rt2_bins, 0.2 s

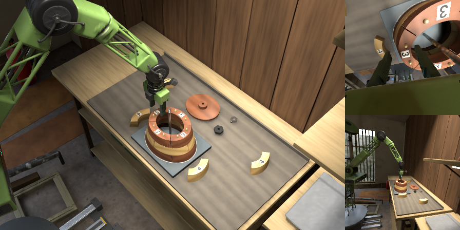R 826 -2 156, 0 0 -100, 25 -97 0, 58. Base. Camera 430 -975 1372, 28 58 -77, 89 -45 -2

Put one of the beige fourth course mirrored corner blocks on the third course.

0 147 146 143 128 128 128 112 128 128 128
